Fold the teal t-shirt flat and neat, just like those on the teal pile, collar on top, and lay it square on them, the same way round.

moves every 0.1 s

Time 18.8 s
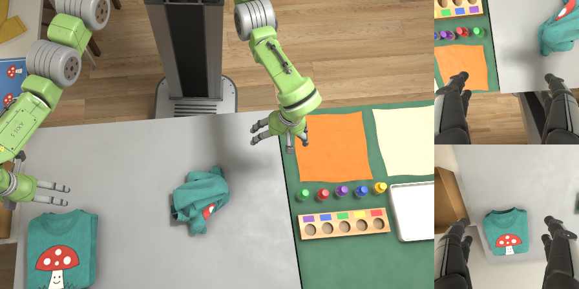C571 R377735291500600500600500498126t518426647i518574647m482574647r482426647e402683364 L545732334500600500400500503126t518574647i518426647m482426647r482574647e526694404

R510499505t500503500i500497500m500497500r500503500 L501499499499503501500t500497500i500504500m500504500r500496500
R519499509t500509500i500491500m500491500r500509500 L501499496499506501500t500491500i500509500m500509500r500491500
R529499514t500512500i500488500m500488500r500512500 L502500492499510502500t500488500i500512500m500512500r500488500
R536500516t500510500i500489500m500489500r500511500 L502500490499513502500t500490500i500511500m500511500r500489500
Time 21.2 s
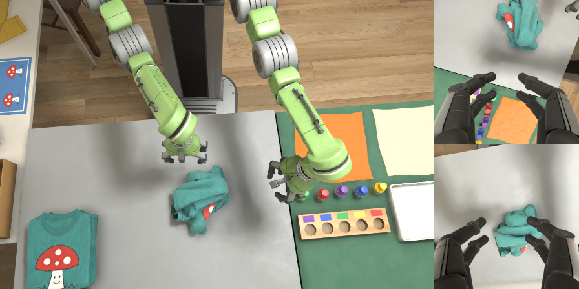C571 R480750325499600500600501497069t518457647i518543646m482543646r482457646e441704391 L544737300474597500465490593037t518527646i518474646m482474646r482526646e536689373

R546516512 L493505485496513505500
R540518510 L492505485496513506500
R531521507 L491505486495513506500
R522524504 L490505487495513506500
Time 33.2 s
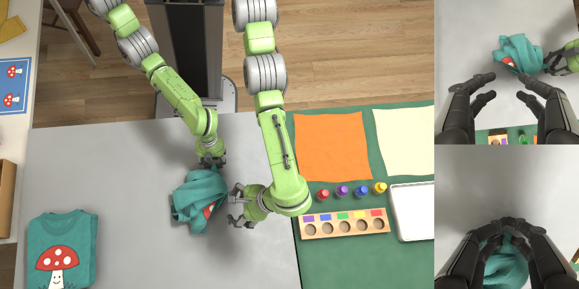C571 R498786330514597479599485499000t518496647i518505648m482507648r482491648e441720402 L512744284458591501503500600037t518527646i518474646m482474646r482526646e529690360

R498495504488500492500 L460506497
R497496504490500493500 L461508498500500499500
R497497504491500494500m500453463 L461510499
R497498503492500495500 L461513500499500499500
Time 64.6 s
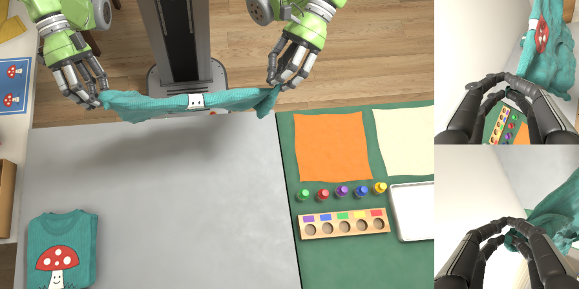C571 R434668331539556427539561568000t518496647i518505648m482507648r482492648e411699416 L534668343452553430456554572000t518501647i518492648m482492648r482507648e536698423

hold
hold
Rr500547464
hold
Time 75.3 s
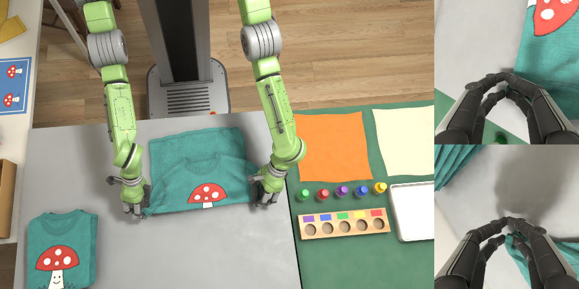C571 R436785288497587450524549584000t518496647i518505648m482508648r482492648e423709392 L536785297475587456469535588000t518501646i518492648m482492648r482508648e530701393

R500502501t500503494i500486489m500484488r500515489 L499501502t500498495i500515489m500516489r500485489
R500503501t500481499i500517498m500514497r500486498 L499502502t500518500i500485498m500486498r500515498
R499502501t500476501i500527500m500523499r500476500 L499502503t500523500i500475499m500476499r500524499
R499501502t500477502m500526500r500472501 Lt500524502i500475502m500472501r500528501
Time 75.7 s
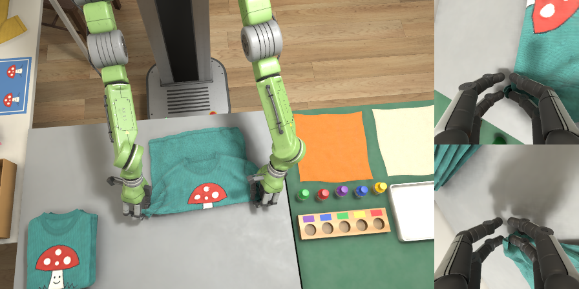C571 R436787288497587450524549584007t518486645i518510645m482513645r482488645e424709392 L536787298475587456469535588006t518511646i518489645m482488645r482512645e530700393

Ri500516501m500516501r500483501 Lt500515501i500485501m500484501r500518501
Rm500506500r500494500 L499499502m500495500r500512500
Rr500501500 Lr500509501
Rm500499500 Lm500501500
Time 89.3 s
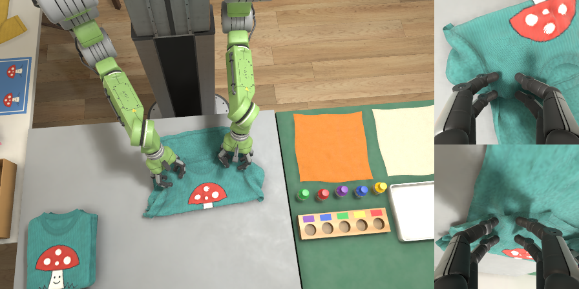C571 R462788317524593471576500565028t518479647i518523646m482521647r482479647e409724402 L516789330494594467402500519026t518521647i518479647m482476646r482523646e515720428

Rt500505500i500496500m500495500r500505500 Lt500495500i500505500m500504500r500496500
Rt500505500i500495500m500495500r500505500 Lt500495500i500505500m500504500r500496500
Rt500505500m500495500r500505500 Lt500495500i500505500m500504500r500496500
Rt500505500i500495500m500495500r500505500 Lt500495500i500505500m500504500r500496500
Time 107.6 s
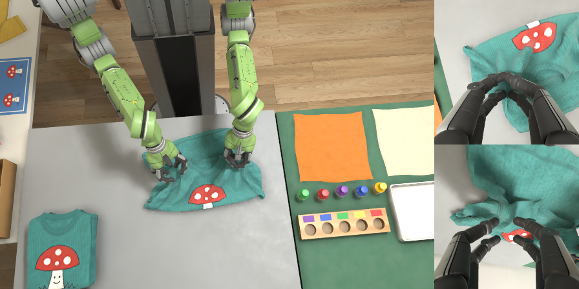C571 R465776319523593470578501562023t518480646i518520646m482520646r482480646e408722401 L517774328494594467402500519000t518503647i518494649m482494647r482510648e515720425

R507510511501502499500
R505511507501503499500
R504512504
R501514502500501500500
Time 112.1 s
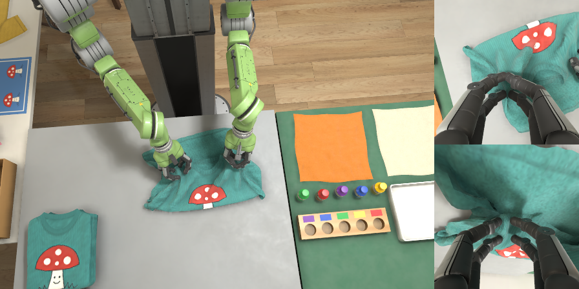C571 R468787322522593470580500559011t518486646i518513647m482514646r482485646e407723401 L517774328494594467402500519000t518503647i518494649m482494647r482510648e515720425

Rt500504500i500495500m500496500r500504500
Rt500504500i500495500m500496500r500504500
Rt500504500i500495500m500496500r500504500
Rt500504500i500495500m500496500r500504500
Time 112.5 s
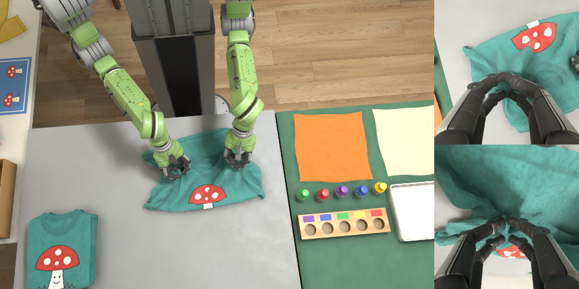C571 R468787322522593470580500559001t518491646i518508647m482510646r482490646e407723401 L517774328494594467402500519000t518503647i518494649m482494647r482510648e515720425

Rt500504500i500495500m500496500r500504500
Rt500505500i500494499m500496500r500504500
Rt500506499i500493499m500495500r500504500
Rt500502499i500497499m500495500r500505500
Rm500494500r500505500
Rm500494499r500507499
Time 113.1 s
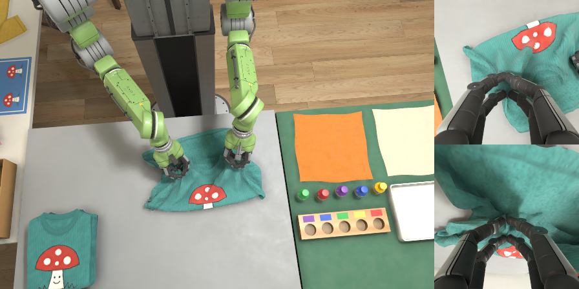C571 R468787322522593470580500559001t518491648i518507648m482506648r482493648e407723401 L517774328494594467402500519000t518503647i518494649m482494647r482510648e515720425

Rt500509496i500487494m500489495r500510495
Rt500521489i500471483m500473483r500527483
Rt500531481i500458469m500460469r500540470
R500498500t500534477i500454463m500457464r500542465
R499493498m500458465r500542466
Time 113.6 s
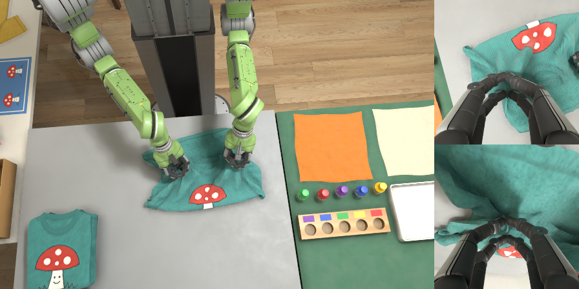C571 R468787322522593470580500559000t518492647i518507648m482504647r482495647e407723401 L517774328494594467402500519000t518503647i518494649m482494647r482510648e515720425

R497487496t500533478
R496482494
R496480493
R495479492
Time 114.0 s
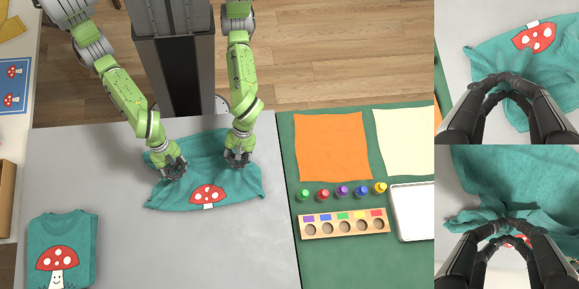C571 R466779319523593470580499560000t518492647i518507648m482504647r482495647e408723401 L517774328494594467402500519000t518503647i518494649m482494647r482510648e515720425

R495481493
R496485495
R498490497
hold
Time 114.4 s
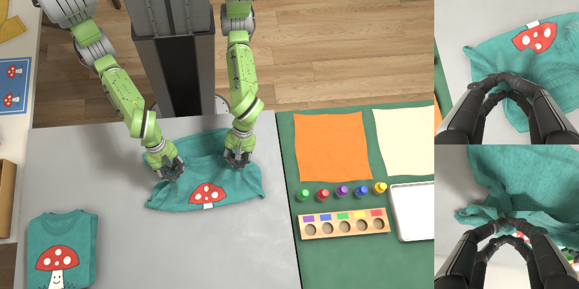C571 R465773317522593470580500559000t518492647i518507648m482504647r482495647e409722401 L517774328494594467402500519000t518503647i518494649m482494647r482510648e515720425

hold
hold
hold
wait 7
R500494499500501500500 L500494498
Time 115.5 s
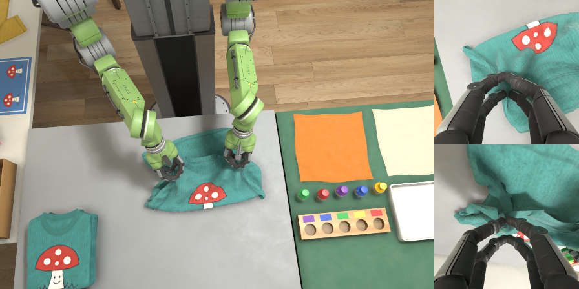C571 R465773317522593470580500559000t518492647i518507648m482504647r482495647e409722401 L517774328494594467402500519000t518503647i518494649m482494647r482510648e515720425

R499487498500502500500 L500487496500499500500
R499481496501504501500 L500480494501497500500
R498477494501505501500i500455464 L500476492501496500500
R499474492501505501500 L499474490501497500500
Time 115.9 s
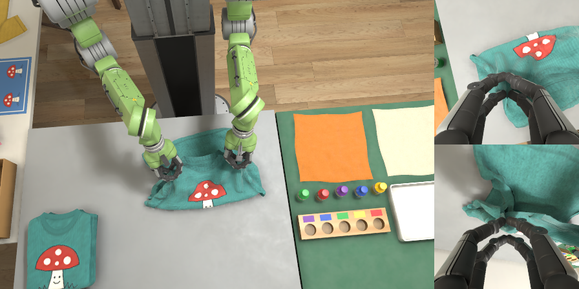C571 R464765315520593470584500554000t518492647i518507648m482504647r482495647e411721398 L517765324495594467401500515000t518503647i518494649m482494647r482510648e516720421

R499474492501506501500 L499474490501497500500
R499474491501506501500 L500474489501496500500
R499475491501505500500 L500474488501496500500
R499475491501505500500 L500474488501496500500
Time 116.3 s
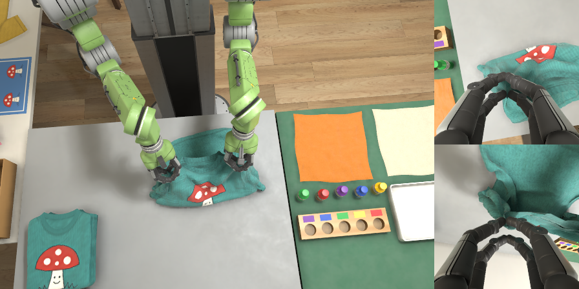C571 R464754311517594470588499548000t518492647i518507648m482504647r482495647e414720393 L517754320497595468401500510000t518503647i518494649m482494647r482510648e517719413

R499475490500506501500 L500475488500496500500
R499476489499507500500 L500476488499496500500
R499476489498508500500 L500476487498496500500
R499476489498508500500 L500476487497496500500e501499483
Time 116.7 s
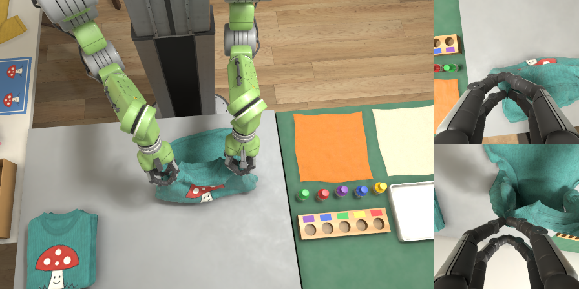C571 R463743306513593466593500538000t518492647i518507648m482504647r482495647e418719387 L517744314498594466400500504000t518503647i518494649m482494647r482509648e517718405

R500476488498508499500 L500476486496496500500e500500483
R499477486497508499500 L501476485496495500500
R499477486497508499500 L501477485496495500500
R499477485497508499500 L501477484496496500500
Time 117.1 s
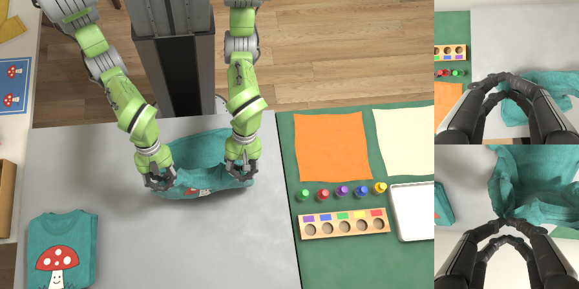C571 R463734300511592462596500527000t518492647i518507648m482504647r482495647e421716381 L517734307501592461400500497000t518503647i518494649m482494647r482509648e517717398

R500478485497508500500 L501478484497496500500
R500483488498507500500 L501482487497496500500
R500487492499505499500 L501487491
R499492496 L501493496499499500500
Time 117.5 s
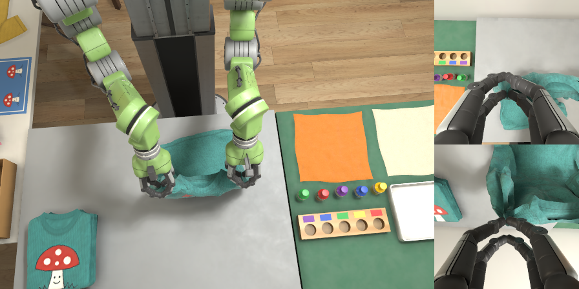C571 R463727295508591459598500518000t518492647i518507648m482504647r482495647e425714376 L518727301502591458400499493000t518503647i518494649m482494647r482509648e517715391

L500496500
hold
L499499502499500500500
L500500501
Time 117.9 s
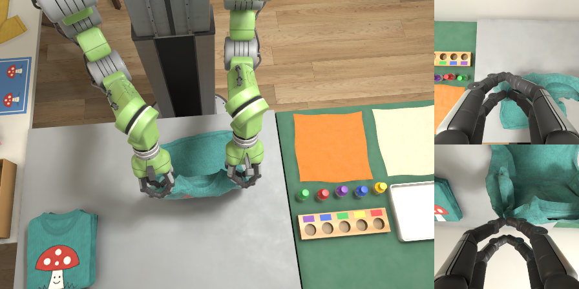C571 R463727295508591459598500518000t518492647i518507648m482504647r482495647e425713375 L518727302502591458400499493000t518503647i518494649m482494647r482509648e517714391

hold
hold
hold
hold
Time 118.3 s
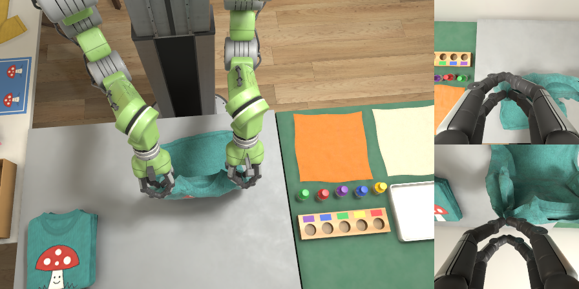C571 R463727295508591459598500518000t518492647i518507648m482504647r482495647e425713375 L518727301502591458400499493000t518503647i518494649m482494647r482509648e517715391

hold
hold
hold
hold
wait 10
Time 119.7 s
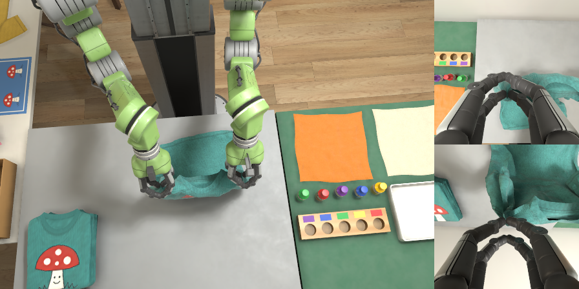C571 R463727295508591459598500518000t518492647i518507648m482504647r482495647e425713375 L518727301502591458400499493000t518503647i518494649m482494647r482509648e517715391

hold
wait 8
R500503497 L500503497
R501508492 L500508492500499500500
R501514486500501500500 L501514486
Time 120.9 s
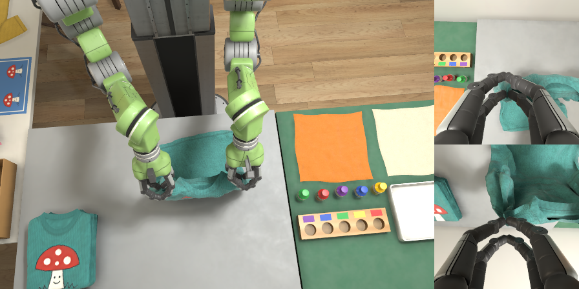C571 R463729293508591459598500518000t518492647i518507648m482504647r482495647e425714374 L518728300503591458400499492000t518503647i518494649m482494647r482509648e517715390

R501517482 L501518483500499500500
R501519481499501500500 L502519481500498500500
R500519481499502500500 L502519481
R501518482 L502519482
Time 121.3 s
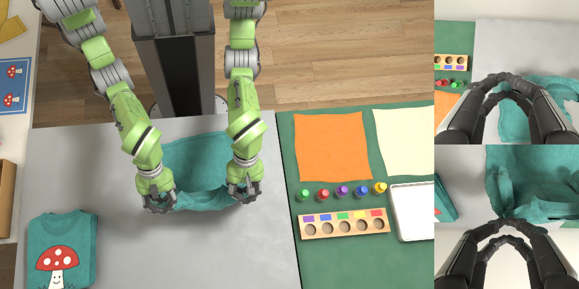C571 R463737284507591458599500516000t518492647i518507648m482504647r482495647e427716371 L519737291503591458400499490000t518503647i518494649m482494647r482509648e517717385

R501518483500501500500 L502518483499499499500
R501519482500501500500 L502519482499498499500
R501519482499501500500 L501519482500498500500
R501519482499501500500 L501519482500498500500
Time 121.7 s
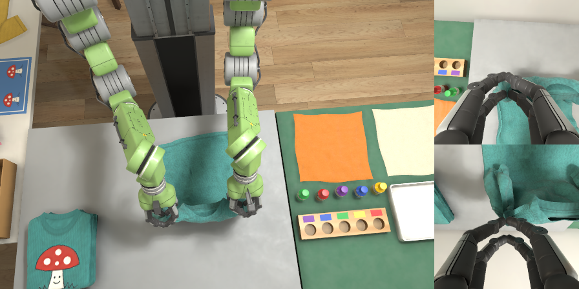C571 R464745276506591458599500515000t518492647i518507648m482504647r482495647e429718366 L520745283505591459401500488000t518503647i518494649m482494647r482509647e517718380

R501519482499501500500 L502519482
R501519482 L502519482
R501519482 L501518482
R501519482 L501519482
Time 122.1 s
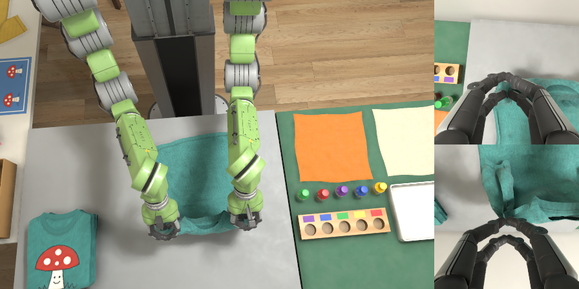C571 R464754268505591458599500514000t518492647i518507648m482504647r482495647e430718362 L521754275505591459401500487000t518503647i518494649m482494647r482509647e517719375

R501519482 L502519482
R502519482 L502519482
R502519482 L502519482
R501519482 L501520483
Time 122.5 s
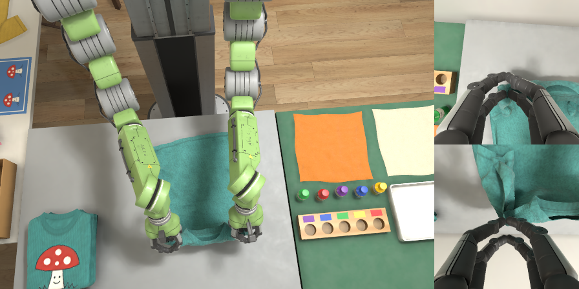C571 R465761261505591458599501514000t518492647i518507648m482504647r482495647e432718356 L521761268505591459401500487000t518503647i518494649m482494647r482509647e517719369

R501519482 L501520483
R502519483 L501519483
R502519482 L502519482
R502519482 L502519482
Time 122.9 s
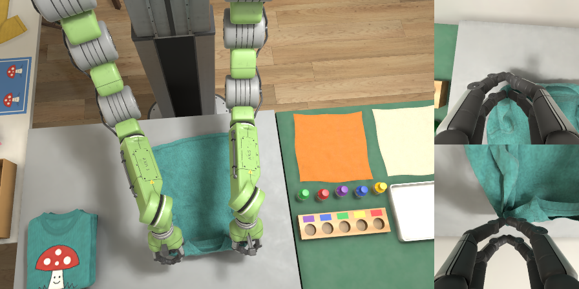C571 R466771252505591458599501514000t518492647i518507648m482504647r482495647e434716350 L522771259505591459401500487000t518503647i518494649m482494647r482509647e518718362

R501519482 L502519482
R501519483 L502519483
R502519482 L502519483
R502519482 L502519483
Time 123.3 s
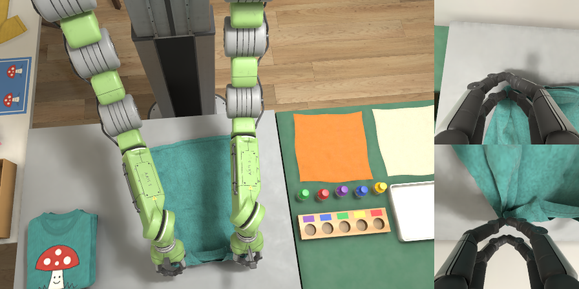C571 R467780243505591458599500514000t518492647i518507647m482504647r482495647e436713341 L523780250505591459401500487000t518503647i518494649m482494647r482509647e518715353

R502519483 L502518483
R502515487 L501515486
R501510491 L501510491
R500505496 L500504496
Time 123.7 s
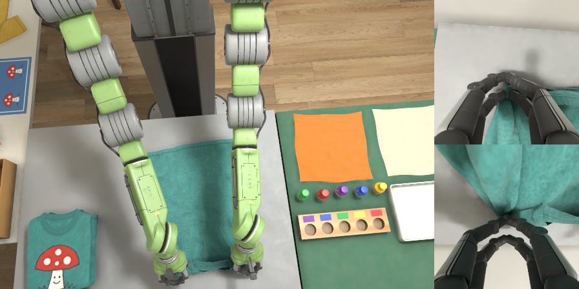C571 R468787237505591458599500514000t518492647i518507647m482504647r482495647e439707333 L524787244505591459401500487000t518503647i518494649m482494647r482509647e518711345

L500500500
hold
hold
hold
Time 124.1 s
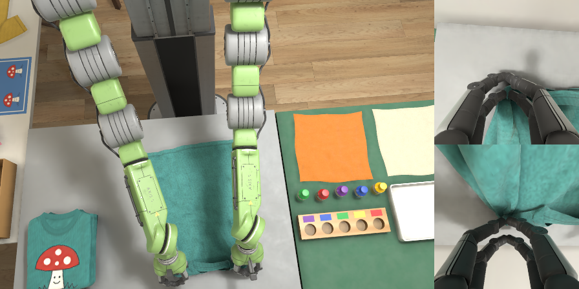C571 R468787236506590458599500514000t518492647i518507647m482504647r482495647e439707332 L524787244505591458401500487000t518503647i518494649m482494647r482509647e519711345

hold
R499499502
L500499501
hold
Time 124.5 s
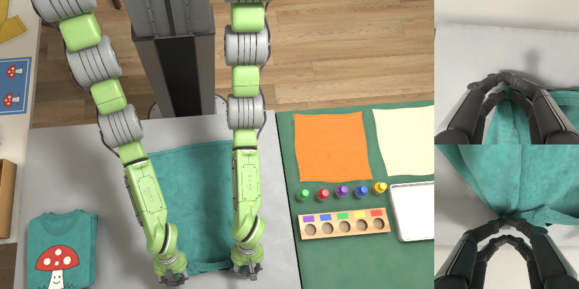C571 R468787237506590458599500514000t518492647i518507647m482504647r482495647e439707333 L524788244505591458401500487000t518503647i518494649m482494647r482509647e519711345

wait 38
Li500547461
Rt501528482i500461472m500465473r500535474 Lt500474482i500541469m500536473r500460472
Rt501510493i500484489m500487490r500513490 L500500501t500494493i500517487m500515489r500482489
Rt500492499i500508498m500511499r500490499 Lt500513499i500492497m500491498r500505498
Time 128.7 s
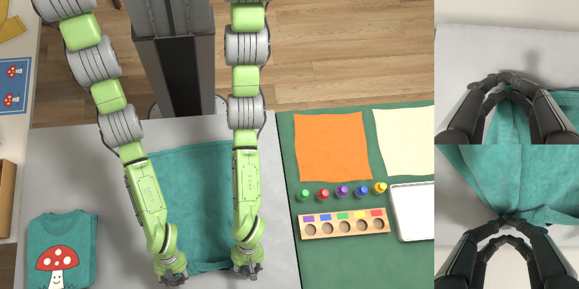C571 R468787237506590458599500514000t518491647i518506647m482505646r482495646e439707333 L524788244505591458401500487000t518504647i518494648m482493647r482509647e519711345

Rt500487499i500515499m500517500r500484500 Lt500517500i500484499m500485500r500513500
Rt500486501i500517501r500485502 Lm500484501r500515501
Rt500492501i500511502 Lm500490501r500511501
Rt500499501i500504501 Li500496500m500497500r500503500
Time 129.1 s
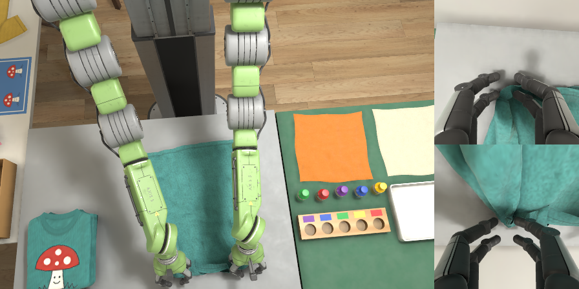C571 R468787237506590458599500514027t518478646i518521646m482520646r482480646e439707333 L524788244505591458401500487024t518521647i518480647m482478647r482522647e519711345

Rt500501500
R499500501i500499500 L499499501m500501500
L499500501
hold
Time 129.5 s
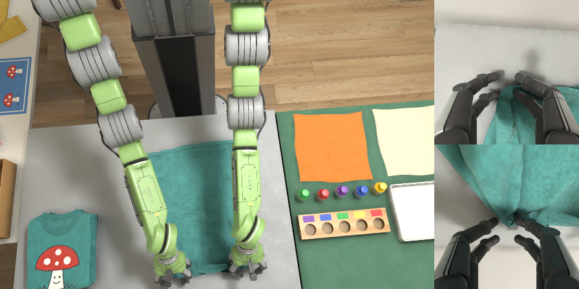C571 R468788237506590458599500514026t518479646i518521647m482522646r482479647e439707332 L524788244505591458401500487026t518521647i518479647m482479646r482522646e519711345

hold
R500499502
hold
hold
L500498502
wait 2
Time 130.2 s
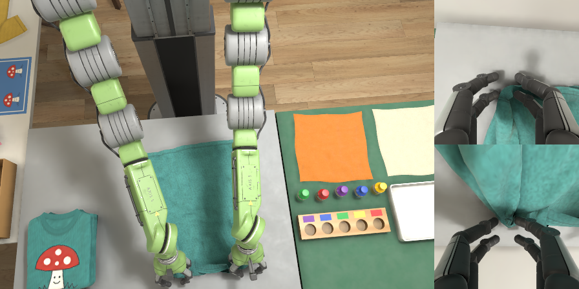C571 R468788237506590458599500514026t518479646i518521647m482522646r482479647e439707333 L524788244505591458401500487026t518521647i518479647m482479646r482521646e519711345

R499492495499501500500t500499500i500501500m500501500r500499500 L501492496498500500500t500501500i500499500m500499500r500501500
R498484491498501499500t500493500i500507500m500507500r500493500 L502484492497499500500t500507500i500493500m500493500r500507500
R496472494500501499500t500488500i500512500m500512500r500488500 L505473494499499500500t500512500i500488500m500488500r500512500
R493466502503500500500t500489500i500512500m500511500r500488500 L506465501502500500500t500511500i500489500m500489500r500511500e503499499
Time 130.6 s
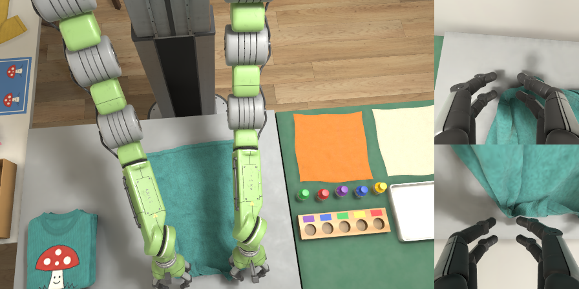C571 R467782234506590457599500512038t518472647i518527647m482527646r482473647e438706332 L525782241506590457401500486038t518528647i518473647m482473647r482527647e519710345

R490461508504500501500 L507461506504500500500e503499499
R486461514506500501500 L507462509506500500500
R485464516507498501500r500499500 L508465511506501501500
R484470517509495502500 L508470512507501501500i500499500m500499500
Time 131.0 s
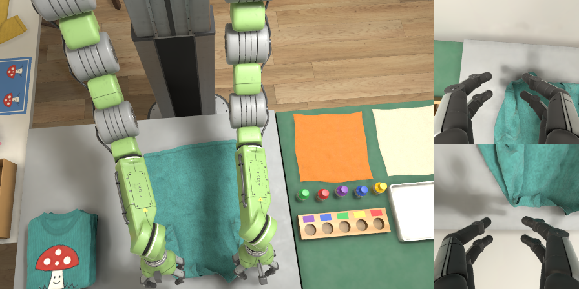C571 R462766239505593464599500514052t518466647i518534647m482534646r482466647e435707335 L529766244505593462401500487051t518534647i518466647m482466646r482534647e520710345

R483473519510494503500 L508473514507501500500
R483474521510493503500 L508474514507502500500
R482475525510493503500 L508476517507502501500
R480476528510493503500 L508476519507502501500
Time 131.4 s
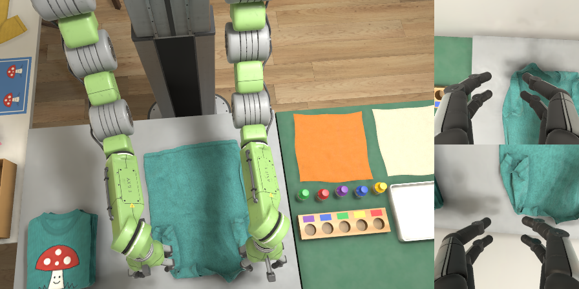C571 R456757246505597475597501522052t518466647i518534647m482534646r482466647e432706336 L532757249504595470401501489052t518534647i518466647m482466646r482534647e522707345

R479479531510493503500 L508478522507502500500
R479481533511493503500 L508481523507502500500
R477483536511493503500 L508483524507501501500
R477486536510493503500 L508486525507501501500
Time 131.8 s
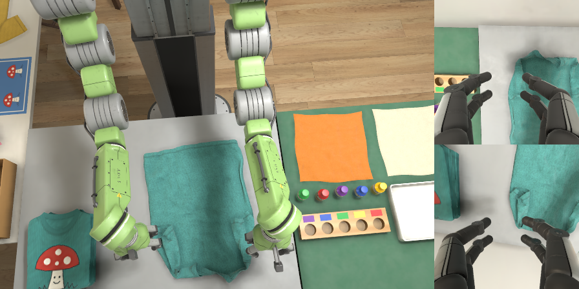C571 R446747261502600491594501533052t518466647i518534647m482534646r482466647e429704341 L536747260502598480400501492052t518534647i518466647m482466646r482534647e524706347

R480491532509494502500 L507491522506502500500
R485494524507496502500 L505494516504501500500
R492497514 L502497509
R497499505502499501500
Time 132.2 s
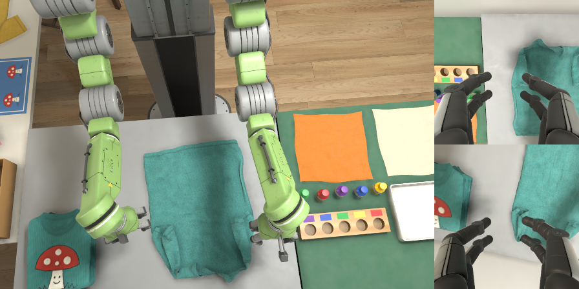C571 R439744271500600499592500539052t518466647i518534647m482534646r482466647e426703345 L538745267502599485400501493052t518534647i518466647m482466646r482534647e525705349

L500500501
R500500501
hold
R500499502
